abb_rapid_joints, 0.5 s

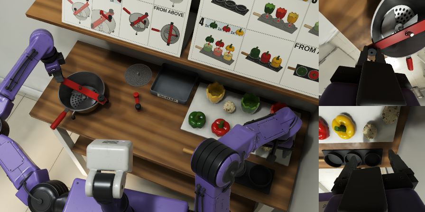R joints 163 -10 -32 116 39 -66 -23, 408 -398 108, 0 0 -100, 0 -100 0, 94. L joints 115 61 73 77 -38 -121 0, 551 429 119, 0 0 -100, -83 -55 0, 25. Torso joints 616. Base. Camera -132 -185 1268, 48 15 -87, 22 -97 -4
T_ROB_R: MoveAbsJ [162.5,-9.8,-32.4,115.5,39.0,-66.0,-23.3], vmax, fine, tool0;
T_ROB_R: g_MoveTo 94.0;
T_ROB_L: MoveAbsJ [115.2,60.7,73.4,76.8,-38.0,-121.5,0.3], vmax, fine, tool0;
T_ROB_L: g_MoveTo 25.1;
Set_torso [616.4];
Set_base [0.0,0.0,0.0];

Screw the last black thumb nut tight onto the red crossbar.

T_ROB_R: MoveAbsJ [162.6,-9.8,-32.4,115.5,39.0,-66.0,-23.4], vmax, fine, tool0;
T_ROB_L: MoveAbsJ [106.0,61.3,86.5,76.8,-39.3,-128.0,-72.1], vmax, fine, tool0;
T_ROB_L: g_MoveTo 0.0;
Set_base [0.1,0.0,0.0];
